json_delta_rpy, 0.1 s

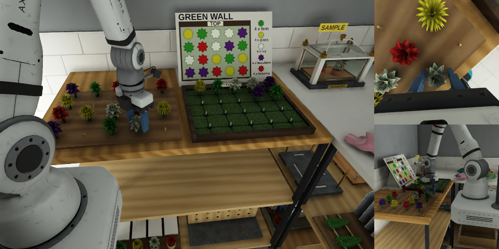R 385 -146 44, 0 0 -100, -68 -74 0, 51. Base. Camera -199 -246 499, 78 -7 -62, -8 -100 2

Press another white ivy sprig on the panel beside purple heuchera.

{"arm": {"position": {"x": 0.3, "y": -0.5, "z": 10.4}, "grip": 0.36}}
